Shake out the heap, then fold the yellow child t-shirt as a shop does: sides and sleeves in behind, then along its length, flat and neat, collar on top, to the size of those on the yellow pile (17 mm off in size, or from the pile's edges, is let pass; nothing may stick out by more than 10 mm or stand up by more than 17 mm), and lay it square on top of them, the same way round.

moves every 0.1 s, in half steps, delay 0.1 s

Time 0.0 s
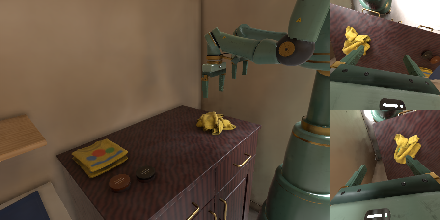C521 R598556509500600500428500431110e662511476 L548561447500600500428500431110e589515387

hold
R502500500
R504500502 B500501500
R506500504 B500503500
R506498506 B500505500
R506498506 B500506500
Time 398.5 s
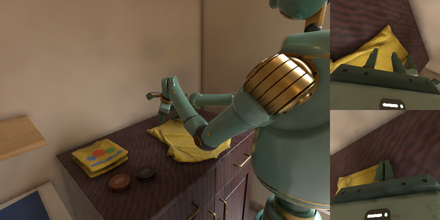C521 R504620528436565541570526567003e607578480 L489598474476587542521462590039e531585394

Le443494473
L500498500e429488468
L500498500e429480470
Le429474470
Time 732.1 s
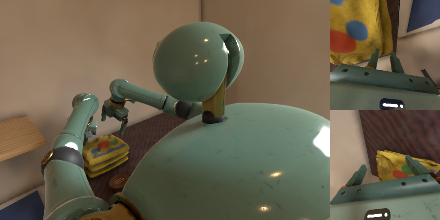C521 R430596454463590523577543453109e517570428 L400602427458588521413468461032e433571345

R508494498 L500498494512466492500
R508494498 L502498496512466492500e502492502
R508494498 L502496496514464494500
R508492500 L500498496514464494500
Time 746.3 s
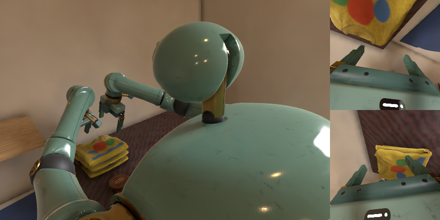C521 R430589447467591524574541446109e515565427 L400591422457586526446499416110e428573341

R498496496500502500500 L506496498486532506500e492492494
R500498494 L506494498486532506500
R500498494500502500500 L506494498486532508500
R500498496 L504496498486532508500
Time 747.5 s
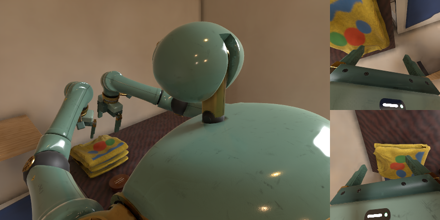C521 R429588445469592524573539443109e513564425 L403589421463588528408469474110e426570340

L504496498486532508500
R500498496500502498500 L504494498488532506500
R500496496 L504494498488532506500
R500496494 L504494498486530506500
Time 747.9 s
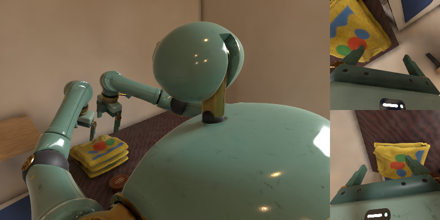C521 R428587444470592524572538442109e512563424 L403589421464589528407463500110e426570340

R500496494500502500500 L506496496486530508500
R500498496 L506494498486532508500
R500498496 L504496498486532506500
R500498494500502500500 L504496498486532506500
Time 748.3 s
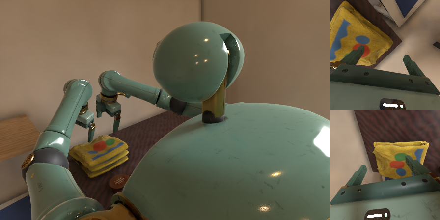C521 R428587443471592524572538442109e511563424 L404588421466590527411460521110e426568340

R500496494 L506496498488532506500
L506494496488532508500
R500496496 L504494496488530508500
R500498496498502498500 L504496498492518504500
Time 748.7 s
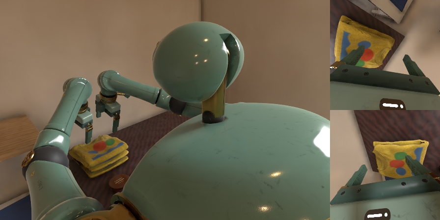C521 R428587442471592524571538441109e511562423 L405587421468591526423459548110e426567340

L502498500
R500500498500500500500
hold
hold
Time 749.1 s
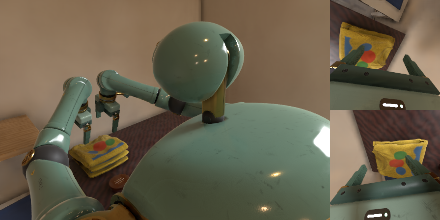C521 R427587442472593524571537440109e510562423 L405587420468591525428459556110e427567341

R512512492494500492460 L510514488490500494460
R520528486488500486460 L517528476482500488460
R524536483486500482460 L521536469478498485460
R526536483484500480460 L519536470478498485460
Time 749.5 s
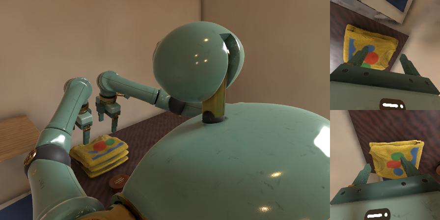C521 R429589441476595520573531439070e510563423 L407590418472594519426466558075e427567341

R526534481484500480463 L521534469478500485460
R524534481486500482500 L519532472480500486485
R516530488490500488500 L514530480486498490500
R506526496 L506526490492498494500
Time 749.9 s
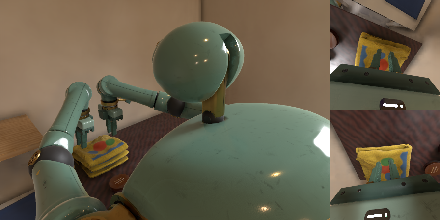C521 R434597437489599509576514436022e509564421 L411597412482598504423483562022e429569342

R502524500498500496500 L502524496
R500522502 L502522498498500498500
R500522500498500498500 L502522498498500498500
R500522500498500498500 L502522498498500498500
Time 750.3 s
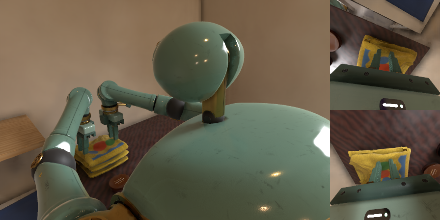C521 R435603437493599507576510436022e508566421 L412603411485599500422488562022e429571342

R500516500 L500518498
R500510500 L500512498
R502508498 L500508498
R502508498 L502508498
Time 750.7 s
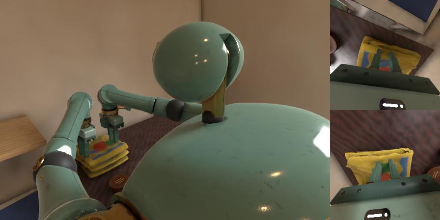C521 R435606437494600506576509436022e508568420 L411607411486599499422489562022e430573342

R500508500 L502510500
R500508500 L500510500
R500508498 L500508500
R502508498 L500508498
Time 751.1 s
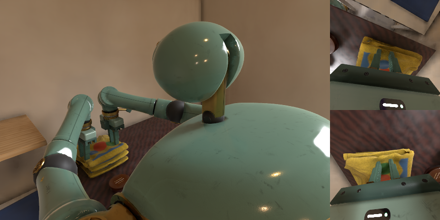C521 R435608437494600506576509436022e508569420 L412609411486599499422489562022e430574342

R502508498 L502510498
R502508500 L502508498
L502506500
R500502500
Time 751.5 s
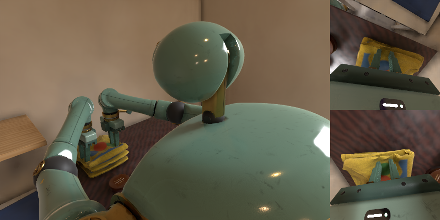C521 R435610437494600506576509436022e508570420 L412611411486599500422489562022e429575342

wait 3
L500502500
R502502500
L500504498
R500504500
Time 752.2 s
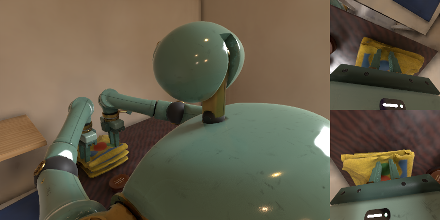C521 R435611437494600506576509436022e508571420 L412611411486599500422489562022e430575342

R500500500 L500502500
R500488498 L500490500
R500474500 L500478500
R500466500 L500468498
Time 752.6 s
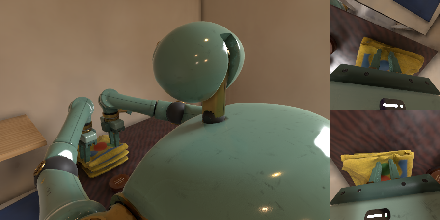C521 R435610437494600506576509436022e508570420 L412611411486599499422489562022e430575342

R502464498 L502464498
R500464498 L502464500
R498468500 L504468498500500498500
R480480500502494504500 L516478488500504496500e484490488
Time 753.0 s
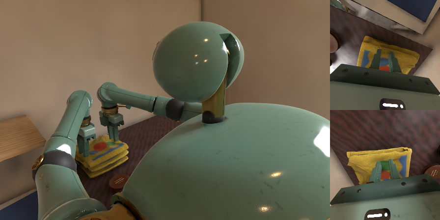C521 R435603437493600506576509436022e507566420 L412604411486599500422489562022e429571342

R462490501506488510500 L529492475500506496500e467500475
R452496499510486512500 L535500469498508496500e463500469
R452498501510486512500 L535504469498510494500e465496471
R470508501 L526510479e477498479
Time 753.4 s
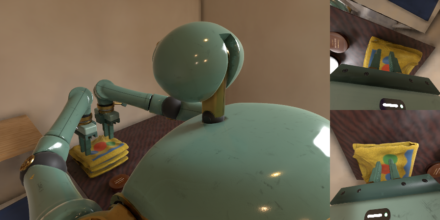C521 R428600437488599509580515442022e503563416 L416602407488599500424491565022e424570338

R488518500 L512518492e490504490
R498526500 L504524498e496508496
R500528500 L502526500e498510496
R500526498 L500524498
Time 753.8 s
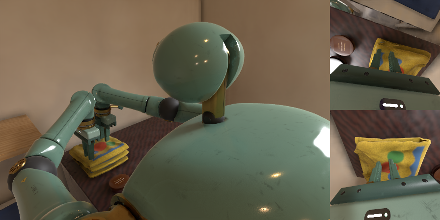C521 R424604438485598511581518445022e501564413 L420605405490599500426493567022e421571335

R502526498 L500524498
R502518500 L502518500
R502510500 L502510500
R502504500 L500504498
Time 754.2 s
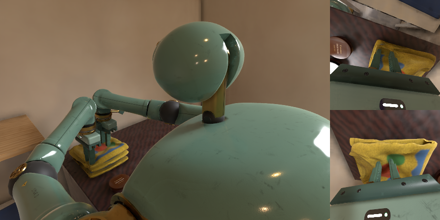C521 R424609438485598511581519445022e502567413 L419610405490600500426493567022e421574335

R502504500 L500504498
R500506500 L500506500
R500506500 L502506500
hold
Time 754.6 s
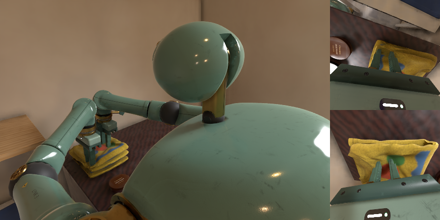C521 R424610438485598511581519445022e502568414 L419611405490600500426493567022e421574334

L500504500
hold
hold
R500488500 L500490498
R500476500 L500476498
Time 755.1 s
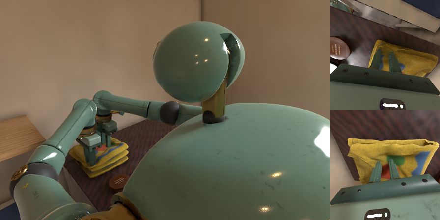C521 R424610438485598511581519445022e502568413 L420611405490600500426493567022e421575335

R500466500 L500468500
R502464498 L502466500
R502464498 L502466500
R504468498 L502468500
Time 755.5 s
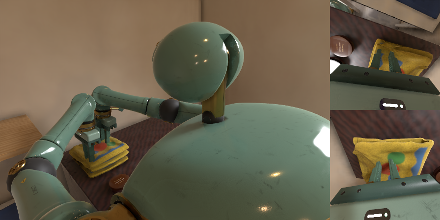C521 R424604438485598511581519445022e501565413 L420606405490600500426493567022e421571335

R520480492498504498500 L506480504
R538492483496508496500 L510492508500502498500
R550502479494510494500 L514498512502504498500
R552504479494510492500 L514500512
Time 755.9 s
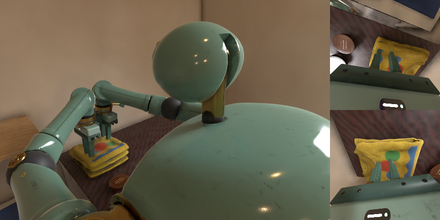C521 R428600436486599510580517443022e504565417 L420602405491600500426493567022e422567336

R549504477494508492500 L512500510502502498500
R549504477494508492500 L512500510502502498500
R552502479494510492500 L514498512
R548504479494510492500 L514500512502502500500
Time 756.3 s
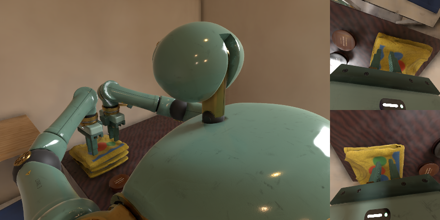C521 R438601432491599507577512437022e512569424 L423602408492600501427493569022e423568338

R532512485496506494500 L508508506
R514520494 L502520500
R502526498 L500524498
R500526498 L500524500
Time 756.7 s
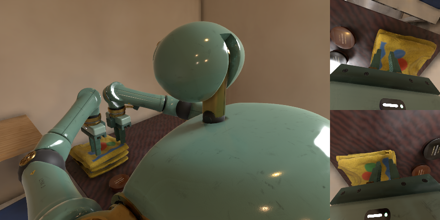C521 R445603429495600505574507433022e517570428 L425604409492600502428493569022e425569339

R502524498 L502524500
R502522498 L502522498
R500516498 L500516498
R500508498 L500510500
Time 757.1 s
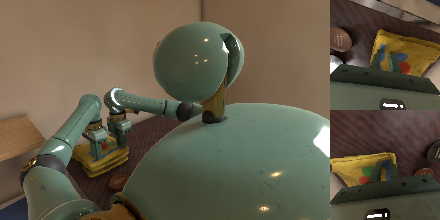C521 R445609429495600505574507433022e517574427 L425609410492600502428493569022e425573338

R500504498 L500506500
R502504500 L502506498
R502506500 L500506498
R500506500 L500506498
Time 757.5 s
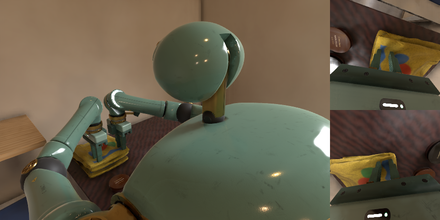C521 R445610429495600505574507433022e517575427 L425611410492600502428493569022e425574338

hold
hold
L500502500
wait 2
R500492498 L500494498
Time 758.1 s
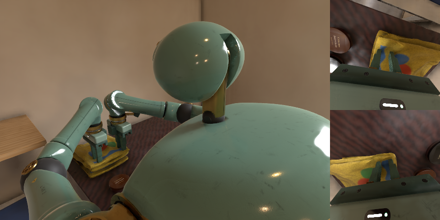C521 R445611429495600505574507433022e517575427 L425611410492600502428493569022e425574338

R500482500 L500484498
R502476500 L500476500502500500500
R502472500502500502500 L502472500
R502472498 L502472498
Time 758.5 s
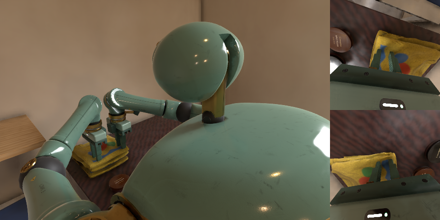C521 R445608429495600505574507433022e517573428 L424609410492600503428492569022e424573338

R500474498 L500472498500500502500
R500474500 L500472498
R500474500 L500474498
R502482498 L500482498
